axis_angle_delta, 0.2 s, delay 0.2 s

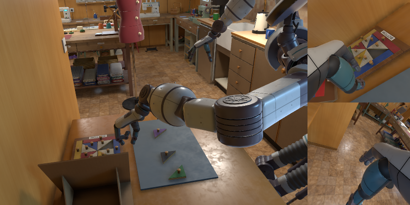R 560 -546 224, 0 0 -100, 100 0 0, 119, tips 21 -14 152, 30 130 154, 6 130 155. L 805 320 91, 1 -1 -100, -93 -37 -1, 13, tips 21 -35 153, 23 -81 155, 9 -55 93. Base. Camera 433 1197 738, 24 -87 -44, -97 -25 -4

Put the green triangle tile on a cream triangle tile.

right position: 0.0 0.0 0.1; rotation: -0.99 -0.11 -0.13 0.1; thumb: 0.0 0.0 0.0; index: 0.0 0.0 0.0
left position: -10.7 3.4 0.0; rotation: 0.01 0.05 1.00 17.3; gripper: 1.2; thumb: 0.0 0.0 0.0; index: 0.0 0.0 0.0; middle: 0.0 0.0 0.0
base: 0.0 0.0 0.0
